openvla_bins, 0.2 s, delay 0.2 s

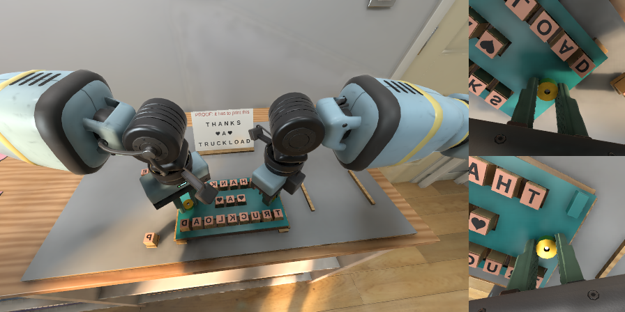R 87 95 402, 0 68 73, 72 -51 47, 22. L -106 108 388, -1 68 73, -80 44 -42, 22. Base. Head 0 47. Camera 1223, 0 -68 -73

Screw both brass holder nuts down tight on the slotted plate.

128 128 128 128 187 191 0 129 128 128 127 188 191 0 128 128 128 128 128
